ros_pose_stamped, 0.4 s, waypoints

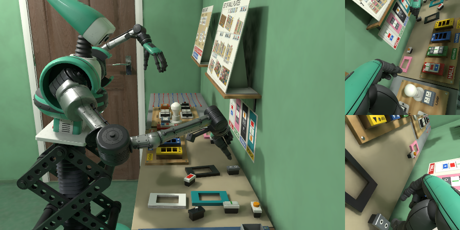R 604 -203 73, 48 7 -87, -12 99 1, 23, tips 15 20 124, 15 74 125, 6 44 75, -10 40 66, -21 39 60. L 320 369 302, 2 0 -100, -71 70 -1, 96, tips 15 12 123, 21 -106 124, 4 -106 125, -13 -107 122, -28 -104 102. Base. Camera 369 -1270 546, 3 96 -29, 100 -3 0
right_pose: {position: {x: 0.6044, y: -0.2025, z: 0.0727}, orientation: {x: -0.059, y: 0.966, z: 0.022, w: 0.250}}
right_gripper: {position: 0.0234}
right_thumb: {thumb_x: 0.0147, thumb_y: 0.0204, thumb_z: 0.1241}
right_index: {index_x: 0.0151, index_y: 0.0739, index_z: 0.1253}
right_middle: {middle_x: 0.0061, middle_y: 0.0436, middle_z: 0.0746}
right_ring: {ring_x: -0.0097, ring_y: 0.0401, ring_z: 0.0659}
right_little: {little_x: -0.0215, little_y: 0.0392, little_z: 0.0601}
left_pose: {position: {x: 0.3199, y: 0.3688, z: 0.3021}, orientation: {x: -0.385, y: 0.923, z: -0.002, w: 0.010}}
left_gripper: {position: 0.0960}
left_thumb: {thumb_x: 0.0150, thumb_y: 0.0120, thumb_z: 0.1231}
left_index: {index_x: 0.0211, index_y: -0.1057, index_z: 0.1242}
left_middle: {middle_x: 0.0040, middle_y: -0.1062, middle_z: 0.1253}
left_ring: {ring_x: -0.0125, ring_y: -0.1069, ring_z: 0.1215}
left_little: {little_x: -0.0281, little_y: -0.1044, little_z: 0.1022}
base: {forward: 0.0000, left: 0.0000, turn_left: 0.000}

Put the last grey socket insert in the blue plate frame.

right_pose: {position: {x: 0.6254, y: -0.2228, z: 0.0639}, orientation: {x: -0.066, y: 0.964, z: 0.023, w: 0.258}}
right_gripper: {position: 0.0236}
right_thumb: {thumb_x: 0.0146, thumb_y: 0.0202, thumb_z: 0.1241}
right_index: {index_x: 0.0149, index_y: 0.0741, index_z: 0.1253}
right_middle: {middle_x: 0.0065, middle_y: 0.0432, middle_z: 0.0739}
right_ring: {ring_x: -0.0098, ring_y: 0.0405, ring_z: 0.0665}
right_little: {little_x: -0.0209, little_y: 0.0392, little_z: 0.0594}
left_pose: {position: {x: 0.3199, y: 0.3689, z: 0.3023}, orientation: {x: -0.385, y: 0.923, z: -0.002, w: 0.010}}
base: {forward: 0.0001, left: 0.0000, turn_left: 0.000}
